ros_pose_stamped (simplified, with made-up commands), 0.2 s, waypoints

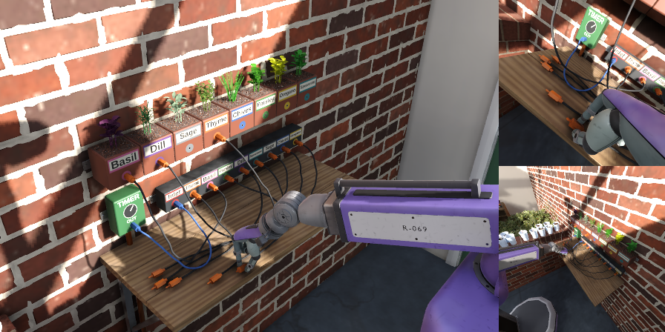R 605 154 16, -5 15 -99, 100 6 -4, 0, tips 15 37 122, 16 60 122, 7 33 71, -8 29 65, -17 31 57. Base. Camera -27 817 878, 58 -62 -53, -73 -68 0
pose: {position: {x: 0.6046, y: 0.1539, z: 0.0161}, orientation: {x: -0.683, y: -0.726, z: -0.036, w: 0.071}}
gripper: {position: 0.0000}
thumb: {thumb_x: 0.0149, thumb_y: 0.0365, thumb_z: 0.1219}
index: {index_x: 0.0162, index_y: 0.0601, index_z: 0.1219}
middle: {middle_x: 0.0067, middle_y: 0.0329, middle_z: 0.0707}
ring: {ring_x: -0.0078, ring_y: 0.0287, ring_z: 0.0646}
little: {little_x: -0.0171, little_y: 0.0310, little_z: 0.0570}
base: {forward: 0.0000, left: 0.0000, turn_left: 0.000}

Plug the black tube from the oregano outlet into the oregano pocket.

pose: {position: {x: 0.6046, y: 0.1539, z: 0.0141}, orientation: {x: -0.670, y: -0.716, z: -0.117, w: 0.157}}
thumb: {thumb_x: 0.0169, thumb_y: 0.0482, thumb_z: 0.1177}
index: {index_x: 0.0179, index_y: 0.0494, index_z: 0.1191}
middle: {middle_x: 0.0074, middle_y: 0.0328, middle_z: 0.0713}
ring: {ring_x: -0.0080, ring_y: 0.0290, ring_z: 0.0636}
little: {little_x: -0.0165, little_y: 0.0310, little_z: 0.0575}
base: {forward: 0.0000, left: -0.0007, turn_left: 0.000}
